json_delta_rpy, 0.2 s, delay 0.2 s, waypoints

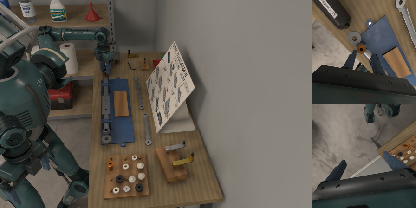R 339 -261 257, 0 0 -100, 0 100 0, 110. L 112 533 102, 0 -2 -100, 93 -36 0, 42. Base. Camera 795 -545 928, -25 72 -65, 93 36 4

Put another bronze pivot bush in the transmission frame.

{"right": {"position": {"x": 0.7, "y": 0.1, "z": -0.3}, "rotation": {"roll": 0.3, "pitch": -0.3, "yaw": 0.0}}, "left": {"position": {"x": 51.1, "y": -66.0, "z": 21.9}, "rotation": {"roll": 0.3, "pitch": 0.3, "yaw": -5.6}}, "base": {"forward": -0.1, "left": -0.1, "turn_left": 0.0}}
